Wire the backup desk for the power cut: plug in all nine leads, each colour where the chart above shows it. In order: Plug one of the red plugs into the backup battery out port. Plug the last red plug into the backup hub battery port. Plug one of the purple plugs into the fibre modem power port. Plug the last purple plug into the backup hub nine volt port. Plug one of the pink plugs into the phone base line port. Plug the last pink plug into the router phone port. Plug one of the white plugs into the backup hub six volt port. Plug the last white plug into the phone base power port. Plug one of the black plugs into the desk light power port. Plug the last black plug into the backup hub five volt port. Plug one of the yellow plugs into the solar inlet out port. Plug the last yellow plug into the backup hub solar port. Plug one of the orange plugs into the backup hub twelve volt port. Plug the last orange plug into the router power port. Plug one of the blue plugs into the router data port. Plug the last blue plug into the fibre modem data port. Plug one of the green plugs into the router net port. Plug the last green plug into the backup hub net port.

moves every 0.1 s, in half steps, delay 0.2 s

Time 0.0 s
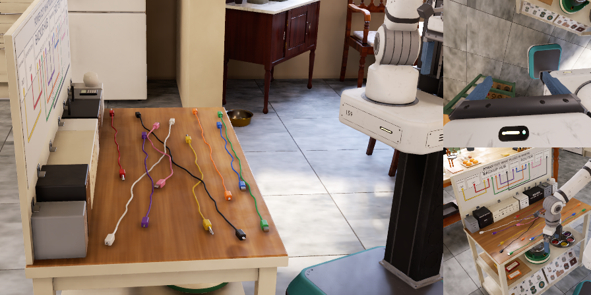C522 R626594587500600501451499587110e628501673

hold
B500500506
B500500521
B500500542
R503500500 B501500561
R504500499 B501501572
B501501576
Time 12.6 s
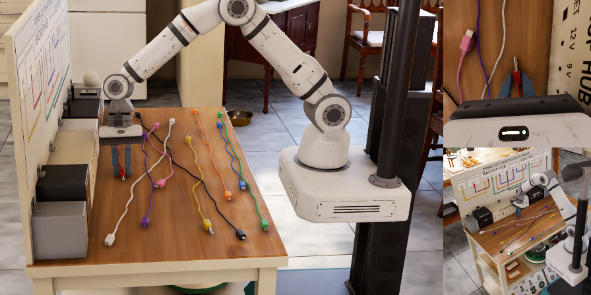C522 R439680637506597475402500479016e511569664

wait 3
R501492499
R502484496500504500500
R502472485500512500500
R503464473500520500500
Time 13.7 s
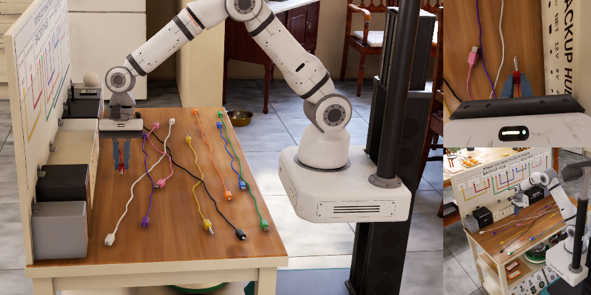C522 R440673632502597474400500493014e515565662

R507472448499540499500
R507478445499540501500
R509486444499540501500
R510492442499540501500
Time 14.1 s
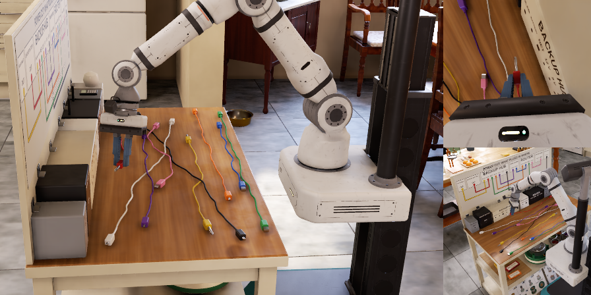C522 R441666621495596474402500522014e521561658

R512498441499540499500
R513498440499540499500
R510498440499538501500
R509498441499538501500
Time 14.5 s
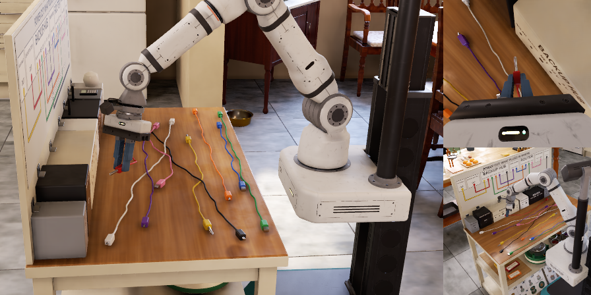C522 R443665609487596477413500549014e525560653

R512498441500540500500
R512498441500540500500
R510498440499540501500
R509498441497540500500
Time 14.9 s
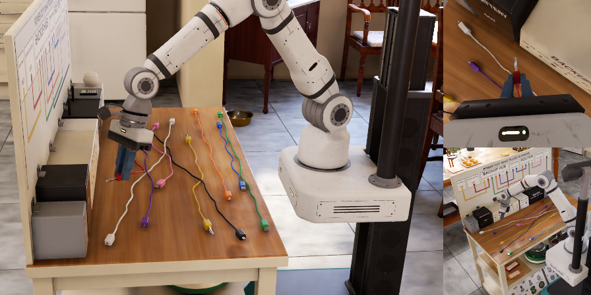C522 R445664597480596481431500572014e527560646

R512500441497540500500
R512498441500540500500
R511502444500538500500
R506508446499536501500
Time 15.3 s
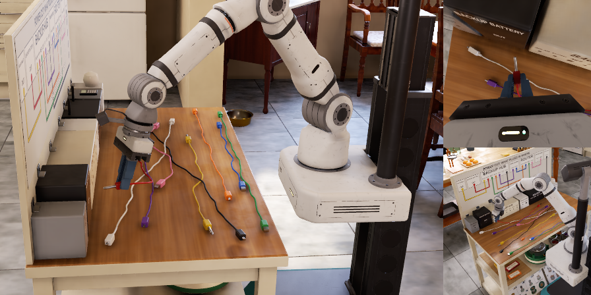C522 R447664584475596487454500589014e528563639

R499520457499530501500
R495528467500522500500
R493528480500514500500
R495520488500508500500
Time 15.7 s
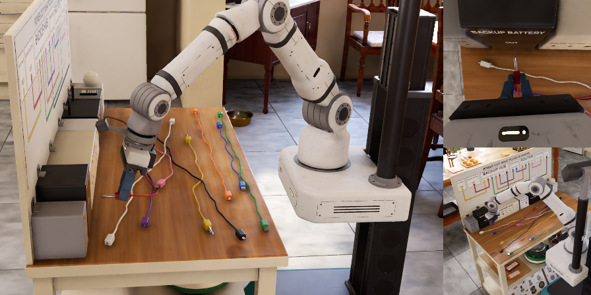C522 R449666573472596494479500598014e528567631

R497510494
hold
hold
hold
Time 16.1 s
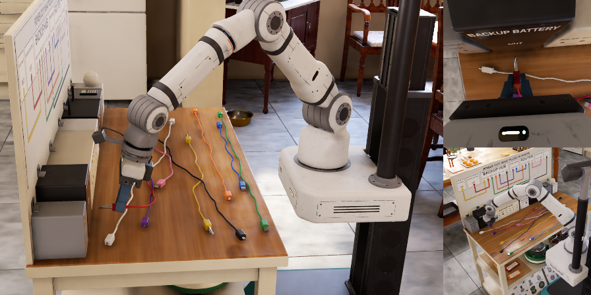C522 R447671570472596496486500599014e526571627

R493500501500502500500
R483500502
R477502502
R476500500500502500500
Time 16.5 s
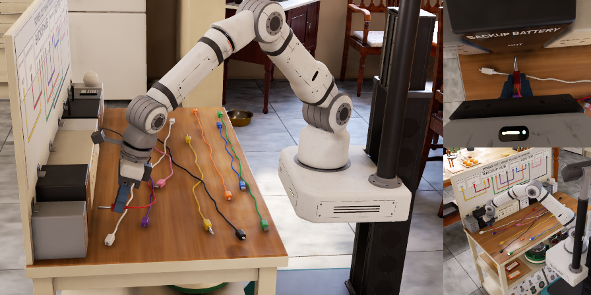C522 R446671570472596497486500599014e525572627

R477500499
R476500497
R475500496
R473500497
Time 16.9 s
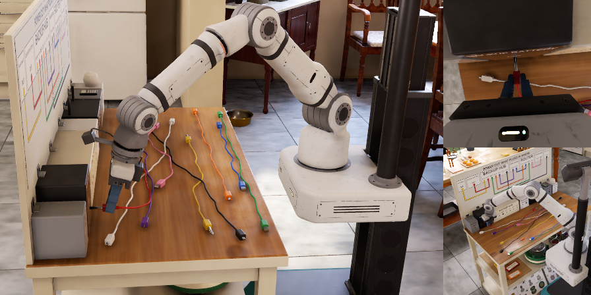C522 R442671570472596497487499599014e522574626

R470500497
R468500497
R468500497
R465500497
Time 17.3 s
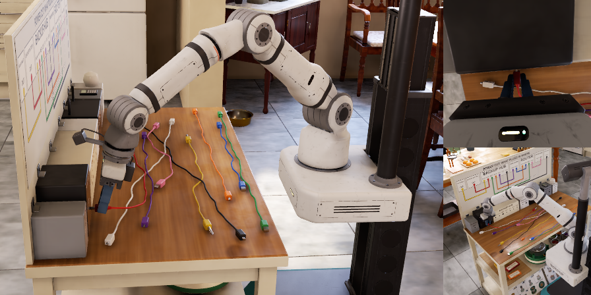C522 R438671569474597497487499599014e519578625

hold
hold
R492500500
R499500501
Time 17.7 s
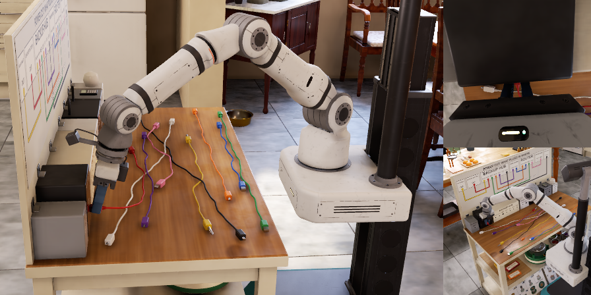C522 R435671569474597497487499599014e517581625

R504500502498500504500
hold
R507498502
hold
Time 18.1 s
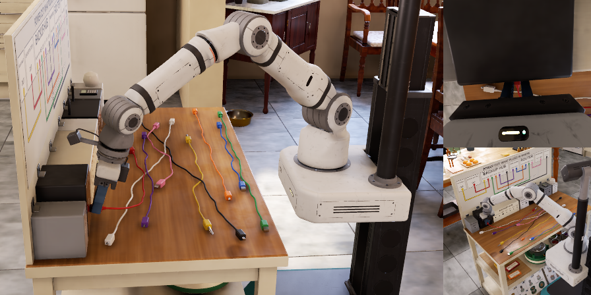C522 R435671569473596496487500599014e518579625

hold
R507498502500500500510
R507498502500500500508
hold
R500500500
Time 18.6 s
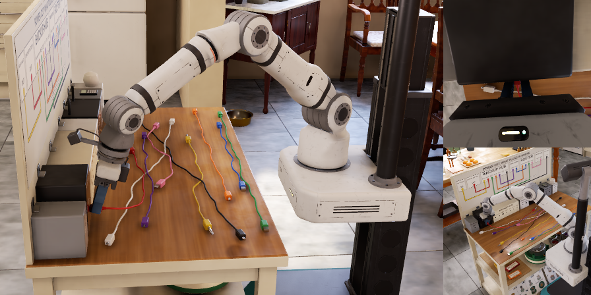C522 R435671569473596496487500599015e518579625

R500500500
R504484502
R508470503
R508470509500504500500
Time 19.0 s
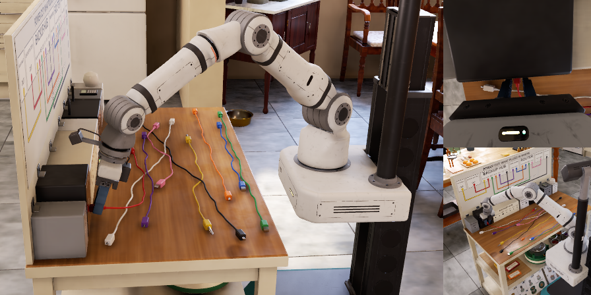C522 R435671569473596496487500599022e518579625

R505476517500510500500
R506476540500520500500
R508472566500528500500
R508476587500534500500
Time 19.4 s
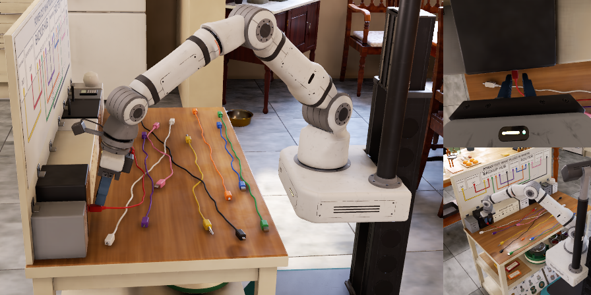C522 R437665571472596497490500600022e521575627

R506486597501536499500
R503494605501538499500
R501498606499538499500
R501500606499538499500
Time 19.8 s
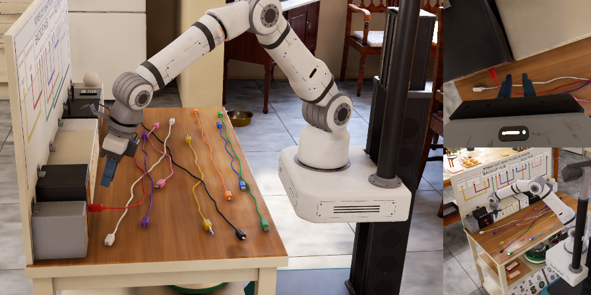C522 R438661588472596504513500599022e524568635

R501500606501538499500
R501500606501540499500
R501500606501540499500
R501498606500538500500
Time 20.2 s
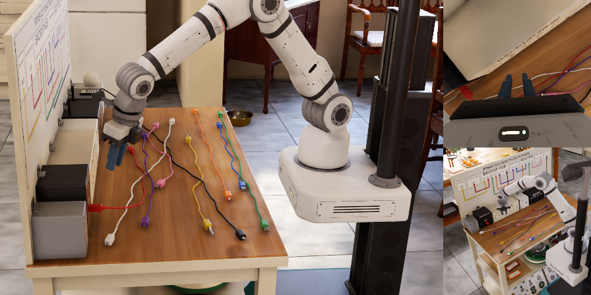C522 R439661610475596510540501592022e526562645

R501498606500538500500
R501498606500538500500
R501500606501538499500
R501500606501538499500
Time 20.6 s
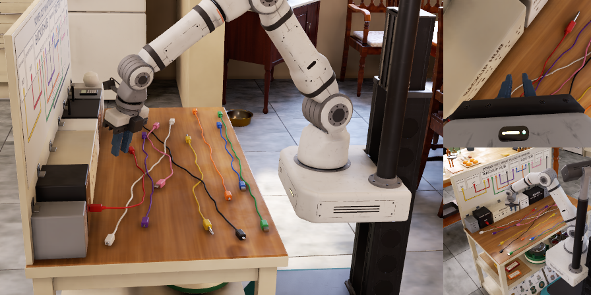C522 R439661633479596517565501576022e526559653

R503502605500538500500
R502508601500536500500
R501514594500534500500
R501528582500530500500
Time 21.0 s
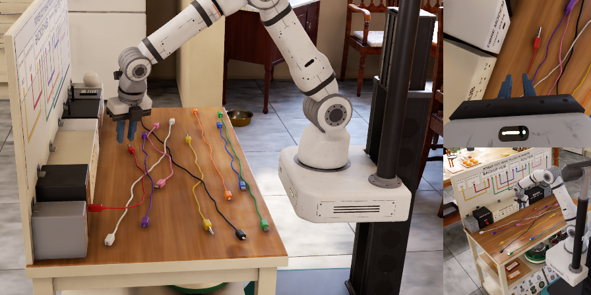C522 R440661655485597522583500555022e526557662

R502538571500526500500
R502536550501518499500
R500524530501510499500
R501512513500504500500
